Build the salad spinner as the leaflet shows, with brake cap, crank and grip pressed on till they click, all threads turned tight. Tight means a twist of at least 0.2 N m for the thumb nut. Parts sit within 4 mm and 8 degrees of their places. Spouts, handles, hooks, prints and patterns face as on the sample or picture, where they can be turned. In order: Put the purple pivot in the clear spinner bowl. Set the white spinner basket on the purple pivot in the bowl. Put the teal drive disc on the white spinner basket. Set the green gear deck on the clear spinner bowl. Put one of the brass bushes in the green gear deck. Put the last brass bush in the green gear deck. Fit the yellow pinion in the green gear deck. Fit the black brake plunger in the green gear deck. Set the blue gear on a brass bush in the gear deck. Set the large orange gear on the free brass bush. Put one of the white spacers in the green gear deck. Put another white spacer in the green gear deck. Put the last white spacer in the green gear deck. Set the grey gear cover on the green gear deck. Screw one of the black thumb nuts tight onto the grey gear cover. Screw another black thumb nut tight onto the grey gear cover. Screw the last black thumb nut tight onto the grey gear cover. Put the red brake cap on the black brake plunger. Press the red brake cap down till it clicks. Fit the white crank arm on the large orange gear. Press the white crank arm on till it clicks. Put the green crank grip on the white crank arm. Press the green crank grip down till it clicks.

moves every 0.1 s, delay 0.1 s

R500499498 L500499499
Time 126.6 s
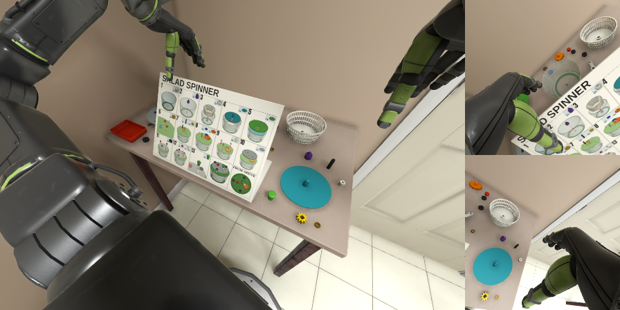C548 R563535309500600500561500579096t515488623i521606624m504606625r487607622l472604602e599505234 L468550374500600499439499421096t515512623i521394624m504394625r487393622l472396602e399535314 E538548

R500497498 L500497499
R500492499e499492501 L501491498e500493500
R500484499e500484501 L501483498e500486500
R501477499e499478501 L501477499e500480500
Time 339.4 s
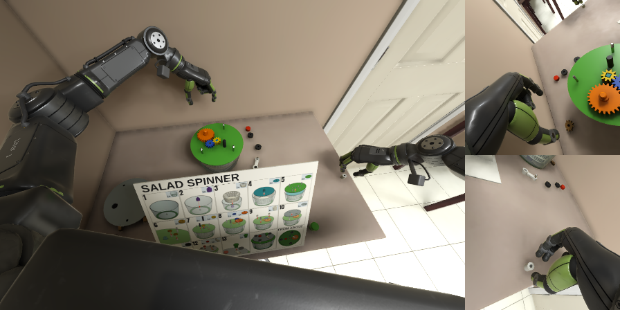C556 R609639324500600500418500557027t515526624i524567626m507567626r490540566l479539559e631559245 L472603378500600500402500478046t516495625i515412626m507456574r490459566l479461559e409561312 E509556

L499499499
hold
hold
R498504498
R497509497
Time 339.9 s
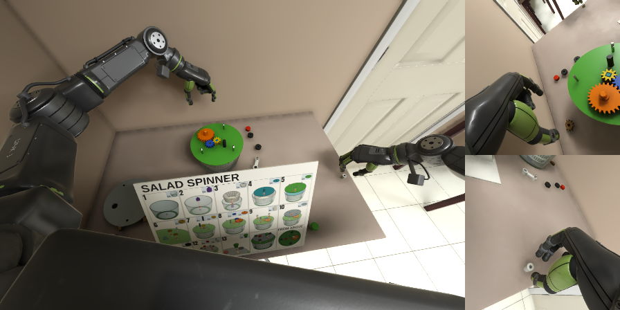C556 R609639324500600500418500557027t515526624i524567626m507567626r490540566l479539559e631559245 L472604378500600500402500478046t516495625i515412626m507456574r490459566l479461559e409561312 E509556

R497514497
R498517498501501500500
R498513498
R499507499e499501505
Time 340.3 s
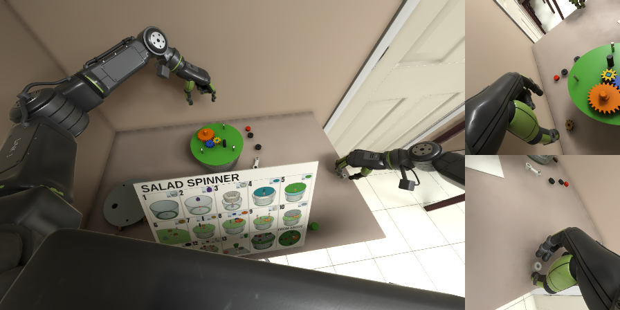C556 R608645323500600500418500558027t515526624i524567626m507567626r490540566l479539559e631562246 L472604378500600500402500478046t516495625i515412626m507456574r490459566l479461559e409561312 E509556

hold
R500499499500500500500
R499498499
hold
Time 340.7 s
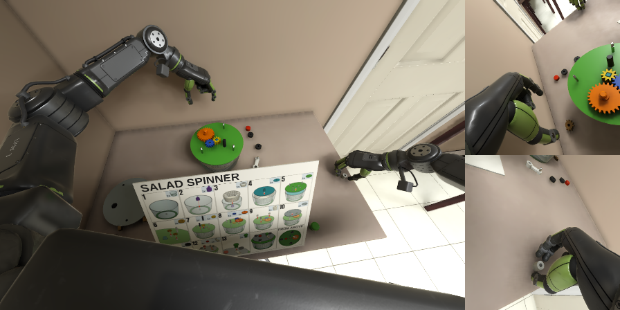C556 R608646323500600500418500558027t515526624i524567626m507567626r490540566l479539559e631561247 L472603378500600500402500478046t516495625i515412626m507456574r490459566l479461559e409561312 E509556

Rt500505500i500493500m500494500
hold
Rt500505500i500493500m500494500
Rt500504500i500493499m500494499
Rt500504500i500493500m500494500
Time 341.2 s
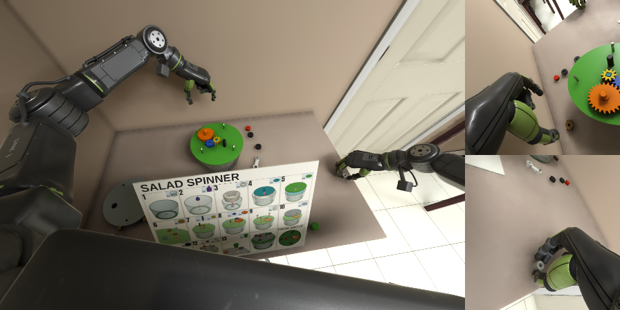C556 R608646324500600500418500558016t515530624i524561626m507562626r490540566l479539559e630561247 L472603378500600500402500478046t516495625i515412626m507456574r490459566l479461559e409561312 E509556

Rt500504500i500494500m500495500
Rt500500499i500499500
Rt501505498i499497498m500498498
Rt501510497i499496498m499497498r500500498l500500498
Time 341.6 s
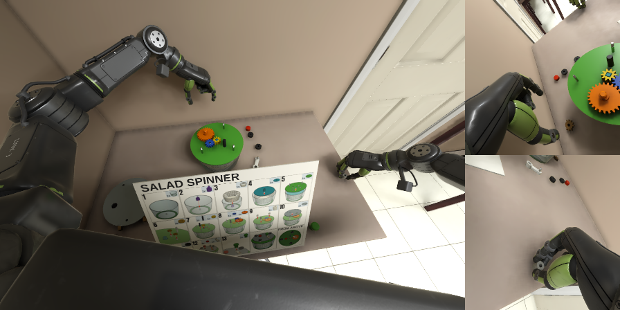C556 R608646324500600500418499558009t515532625i524555626m507556626r490540566l479539559e630561247 L472603378500600500402500478046t516495625i515412626m507456574r490459566l479461559e409561312 E509556

Rt501514497i499494498m499496498r500500497l501500497
Rt501512497r500500497
Ri498493498m500495498r500500497l501501497
Ri498493497r500500497
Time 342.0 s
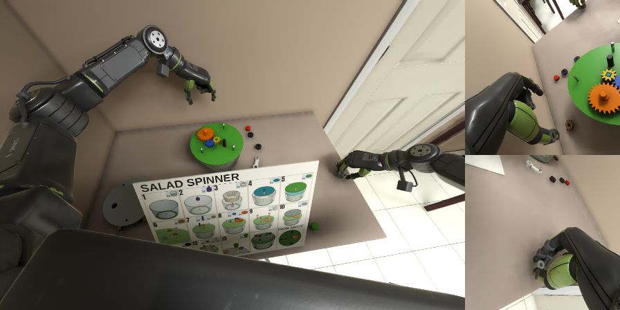C556 R608646324500600500418500558007t515534624i524555626m506557625r490540563l479539557e630561247 L472603378500600500402500478046t516495625i515412626m507456574r490459566l479461559e409561312 E509556

Rr500500497l500500498
R500498499r500500497l500500498
R500494499
R498488499r500501498l500501498
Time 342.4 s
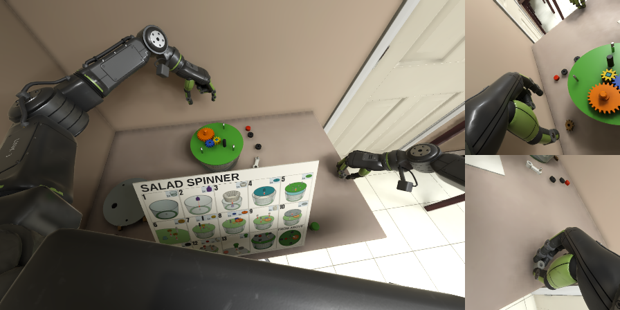C556 R608646323500600500418500558007t515534624i524555625m506556625r490540560l479540554e630561247 L472603378500600500402500478046t516495625i515412626m507456574r490459566l479461559e409561312 E509556

R494479500500499500500
R487470500500498500500
R476465501500496500500r499501498l500501499
R465465502500495500500
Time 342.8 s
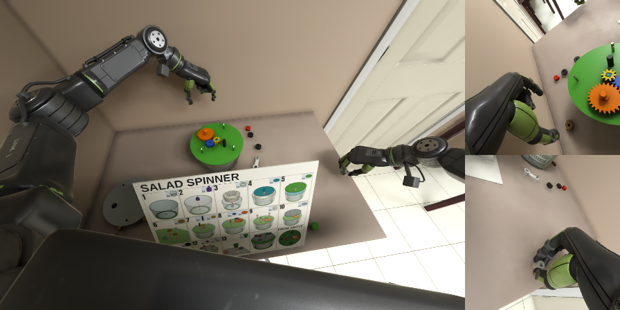C556 R606638324500600501418499557007t515534624i524555625m506556625r491541558l479541552e631558245 L472603378500600500402500478046t516495625i515412626m507456574r490459566l479461559e409561312 E509556

R457468503500495500500
R453472503500494500500r500502499e497490514
R451476503500494500500
R450478504500494500500
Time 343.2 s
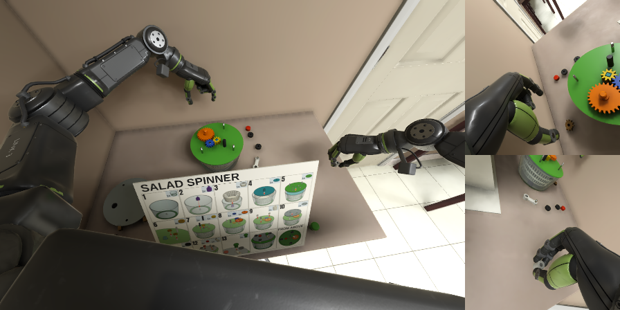C556 R589625325500600501413500550007t515534624i524555625m506556625r490542556l478542551e631554247 L472603378500600500402500478046t516495625i515412626m507456574r490459566l479461559e409561313 E509556

R449480504500494500500
R449480503500494500500e490492528
R449481502500494501500e487492530
R448482503500494501500e485493532
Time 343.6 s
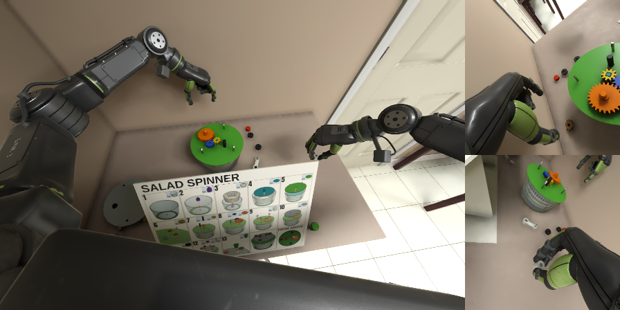C556 R567617327500600500409500542007t515534624i524555625m506556625r490543556l478542551e628552257 L472603378500600500402500478046t516495625i515412626m507456574r490459566l479461559e409561312 E509556

R448483503500494500500e481493535
R448484503500494500500e479492534
R448484504500494501500e475490535
R448486503500494500500e472492535 Le501498501
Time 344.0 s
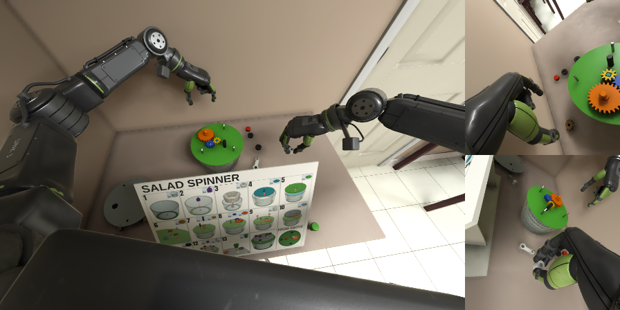C556 R545610329500600500406500534007t515534624i524555625m506556625r490543556l478542551e620548271 L472603378500600500402500478046t516495625i515412626m507456574r490459566l479461559e409561312 E509556

R448485503501494500500e469492534
R448487503501494501500
R448491503500494501500
R448493503500494500500
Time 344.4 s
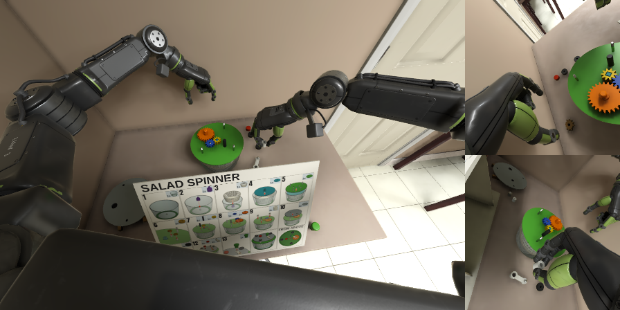C556 R523603331500600500403500525007t515534624i524555625m506556625r490543556l478542551e608544286 L472603378500600500402500478046t516495625i515412626m507456574r490459566l479461559e409560312 E509556

R447498502500494500500e458499528
R446500502501494501500e454500526
R447502502501494501500e454502522
R449505502500494500500
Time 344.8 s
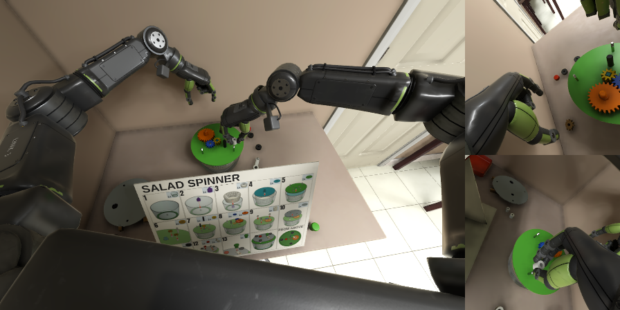C556 R499603333500600500401500516007t515534624i524555625m506556625r490543556l478542551e590544298 L472603378500600500402500478046t516495625i515412626m507456574r490459566l479461559e409560312 E509556

R452506503501495500500
R459510502501495500500
R473511500
R486509499501498501500
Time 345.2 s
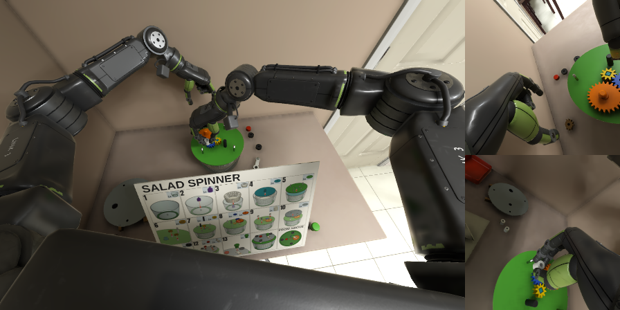C556 R479606334501600500400501507007t515534624i524555625m506556625r490543556l478542551e570547304 L472603378500600500402500478046t516495625i515412626m507456574r490459566l479461559e409560312 E509556

R495505499
hold
hold
hold
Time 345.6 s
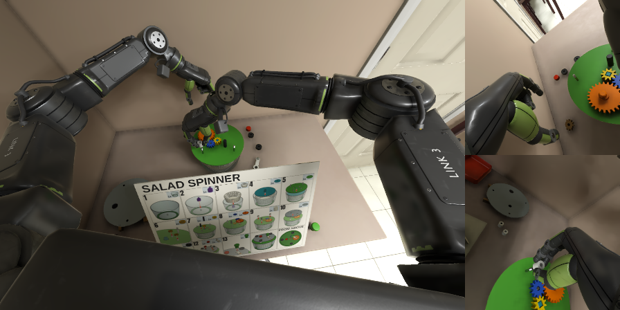C556 R474609335500600500400500506007t515534624i524555625m506556625r490543556l478542551e566550305 L472603378500600500402500478046t516495625i515412626m507456574r490459566l479461559e409560312 E509556

R501499499
hold
R502499499
R503499498
R503499498t502511497m500494497
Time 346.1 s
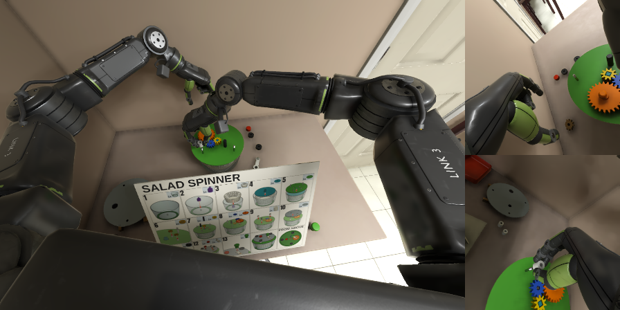C556 R475609335500600501400500506007t515534624i524555625m506556625r490543556l478542551e567550305 L472603378500600500402500478046t516495625i515412626m507456574r490459566l479461559e409560312 E509556

hold
hold
hold
R500502499
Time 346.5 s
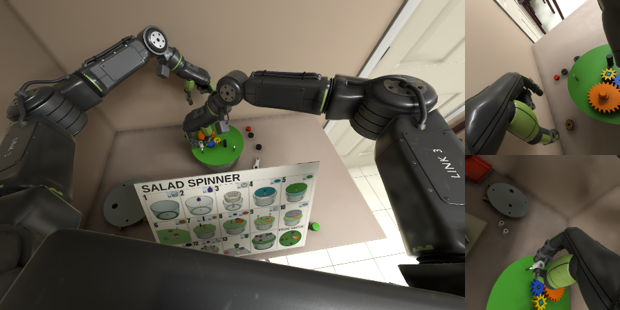C556 R475609335500600501400500506007t515534624i524555625m507556625r490543556l478542551e567550305 L472603378500600500402500478046t516495625i515412626m507456574r490459566l479461559e409560312 E509556

R500505499
R500506499
R500505499
R500505499e498502500
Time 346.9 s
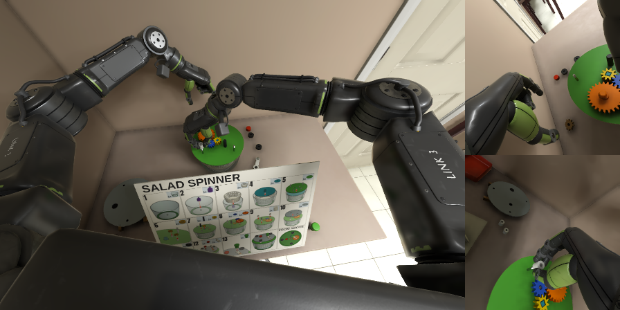C556 R475612335500600500400500506007t515534624i524555625m507556625r490543556l478542551e567551305 L472603378500600500402500478046t516495625i515412626m507456574r490459566l479461559e409560312 E509556

R501505499e498500500
R501506499e498504500
R501507499
R501512498
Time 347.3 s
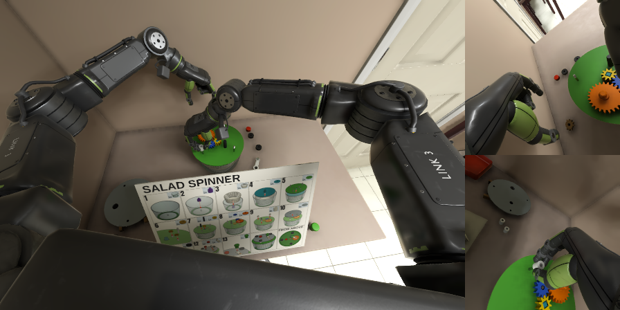C556 R475615335500600501400500506007t515534624i524555625m507556625r490543556l478542551e566552305 L472604378500600500402500478046t516495625i515412626m507456574r490459566l479461559e409560312 E509556

R501512499
R501510499
R501505499
R501503498
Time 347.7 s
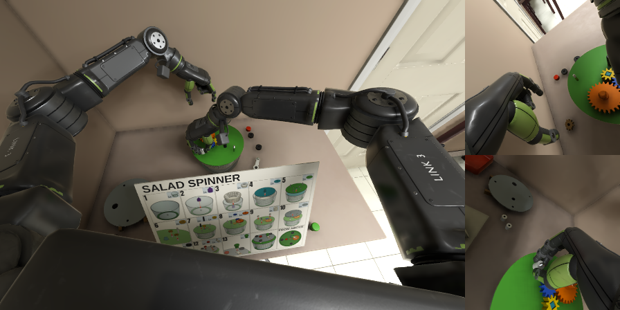C556 R475620335500600500400500506007t515534624i524555625m507556625r490543556l478542551e565556305 L472604378500600500402500478046t516495625i515412626m507456574r490459566l479461559e409560312 E509556

R501503498
hold
hold
hold
Rt501507498i499496499m500497499 L505494498
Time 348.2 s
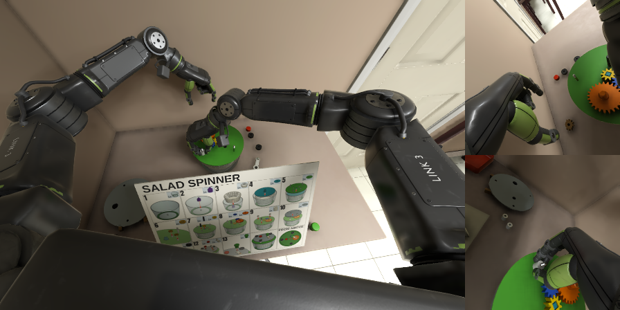C556 R475621335500600500400500506007t515534624i524555625m507556625r490543556l478542551e565557305 L472604378500600500402500478046t516495625i515412626m507456574r490459566l479461559e409560312 E509556

Rt500501500i500499500m500499500 L511489497
R501495499t500498500i500502500m500502500 L520482496
R501489499t500496500i500504500m500504500 L528478495
R502480499t500494500i500509500m500508500r500499501l500499501 L533478494
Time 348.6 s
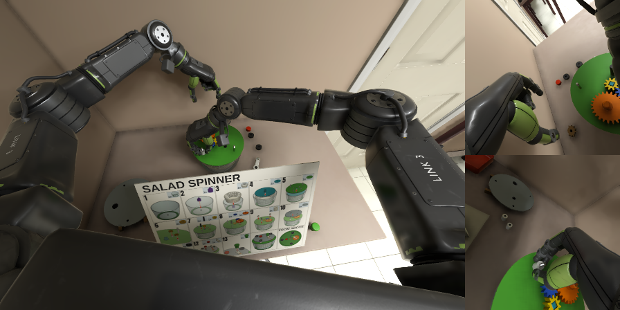C556 R475620335500600500400500506010t515532625i524557626m507557625r490543556l478542551e566556305 L478599377500600500402500478046t516495625i515412626m507456574r490459566l479461559e411559313 E509556

R504472498500501500500i500508500m500507500r500499502l501498503e505482500 L534482493
R512469497500502500500t500499500r500498506l501498505 L527488495
R522470495500503500500r500499504l500500504 L518493496
R535476494500504500500t500502500r500499506l500500502 L509495498
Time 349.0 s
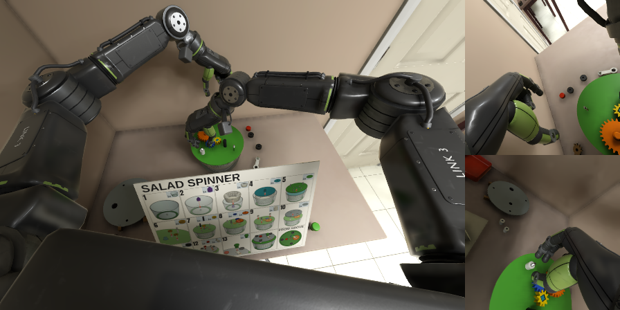C556 R478608334500600501400500508023t515527625i524565626m507565625r490541560l479539555e568549305 L490592376500600500402500478046t516495625i515412626m507456574r490459566l479461559e418555317 E509556

R546484493500506500500r500499505l500500502e543487487
R551489492499506500500r500499503e546489483
R551491492499506500500r500500502l500500502e545494480
R551493492500506500500e543495477
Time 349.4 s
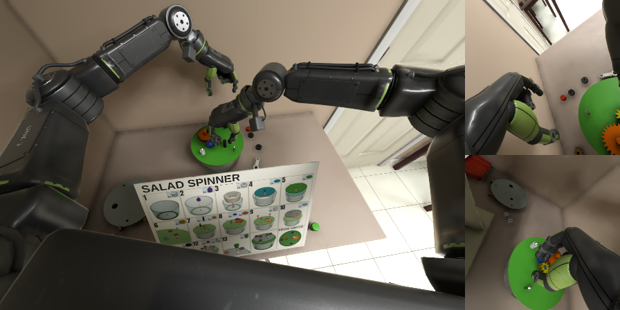C556 R497602332500600501401499516021t515529625i524565626m507565625r490540565l478539557e586543299 L492592376500600500402500478046t516495625i515412626m507456574r490459566l479461559e419555317 E509556

R551494492500506500500l500500502
R552495492500506500500l501500501
R552496492499506499500
R552497492499506499500e535501467
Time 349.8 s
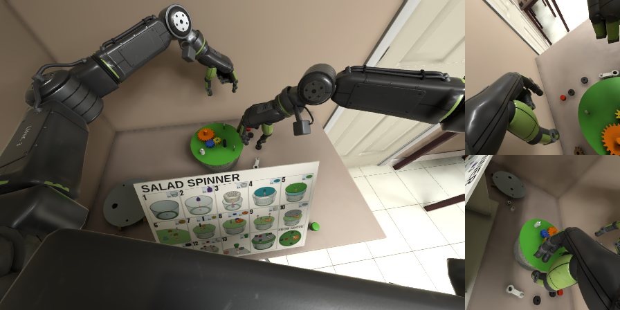C556 R519600329499600501403499525021t515529625i524565626m507565625r490540566l479539559e605541288 L491592376500600500402500478046t516495625i515412626m507456574r490459566l479461559e419555317 E509556

R551498492500506499500e531501466
R551498492500507500500e530503463 L500499498
R551499491499506500500e527506463
R550499489499506500500e524504461
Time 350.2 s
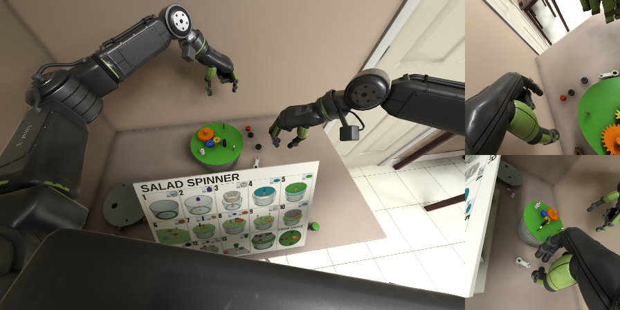C556 R542599325499600501406499534021t515529625i524565626m507565625r490540566l479540559e619542272 L492591375500600500402500478046t516495625i515412626m507456574r490459566l479461559e418555317 E509556

R549501487500506499500
R548501484500506499500
R546501480500506500500
R544504478499506500500
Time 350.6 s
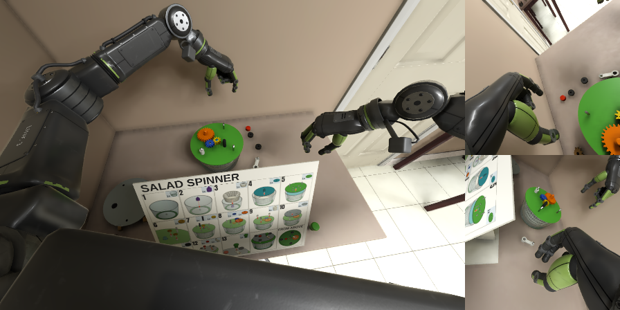C556 R563599319499600501410499543021t515529625i524565626m507565625r490540566l479540559e629545254 L491591375500600500402500478046t516495625i515412626m507456574r490459566l479461559e418555317 E509556

R539506478499506499500
R528505483500504499500
R517504489500503500500
R507502494
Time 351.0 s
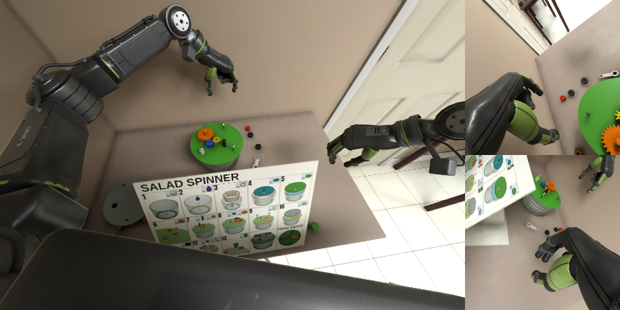C556 R578602312499600501413499549021t515529625i524565626m507565625r490540566l479540559e633548237 L491591376500600500402500478046t516495625i515412626m507456574r490459566l479461559e418555318 E509556

hold
hold
L499499499
hold
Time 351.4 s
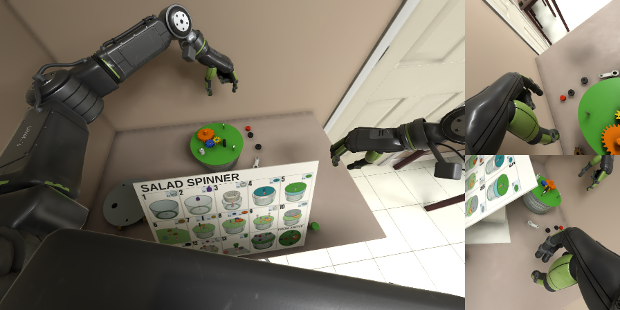C556 R579603311499600500414499550021t515529625i524565626m507565625r490540566l479540559e634549234 L491591376500600500402500478046t516495625i515412626m507456574r490459566l479461559e418555318 E509556

hold
hold
R497498499
hold
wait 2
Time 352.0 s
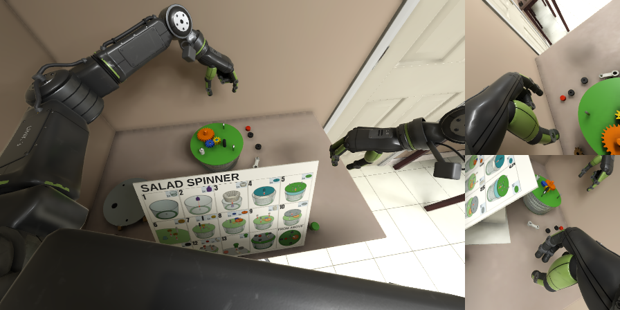C556 R578602311499600500413499550021t515529625i524565626m507565625r490540566l479540559e634549234 L491591376500600500402500478046t516495625i515412626m507456574r490459566l479461559e418555318 E509556

B500499502
B500497509
B500493520
B500489531
B500486541
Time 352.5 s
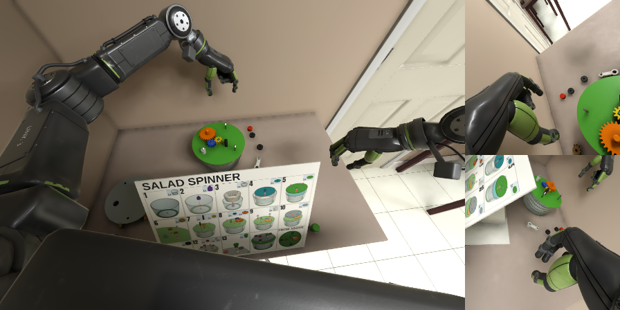C556 R579602311499600500413499550021t515529625i524565626m507565625r490540566l479540559e634549234 L492591376500600500402500478046t516495625i515412626m507456574r490459566l479461559e419555318 E509556

B500483550
B500479559
B500477566
B500475572
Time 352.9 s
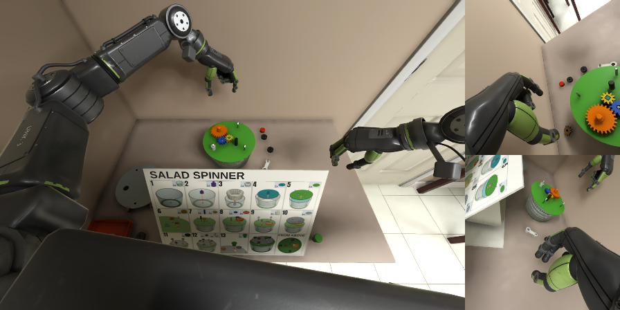C556 R579602311499600500413499550021t515529625i524565626m507565625r490540566l479540559e634549234 L492591376500600500402500478046t516495625i515412626m507456574r490459566l479461559e419555318 E509556

B501474576
B501473579
B501473579
B501473579
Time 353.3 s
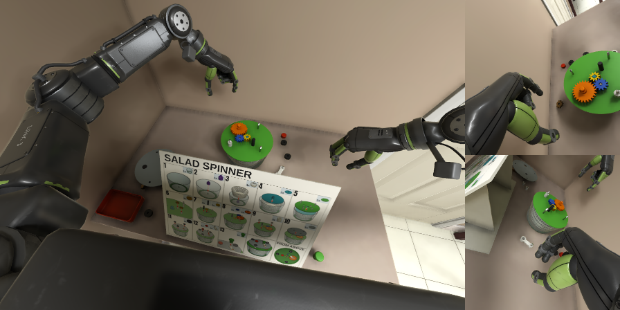C556 R579602311499600500414499550021t515529625i524565626m507565625r490540566l479540559e634549235 L491591376500600500402500478046t516495625i515412626m507456574r490459566l479461559e419555318 E509556

R499499499 B501473576
B500475573
B500477567
B501479561
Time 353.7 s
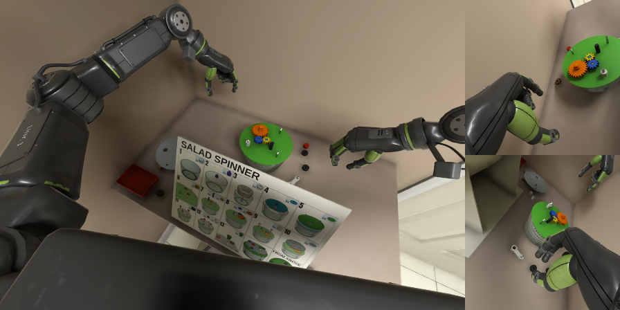C556 R578603311499600500413499550021t515529625i524565626m507565625r490540566l479540559e633549234 L491591376500600500402500478046t516495625i515412626m507456574r490459566l479461559e418555318 E509556

B501481553
B500485545
B499489534
B500492523
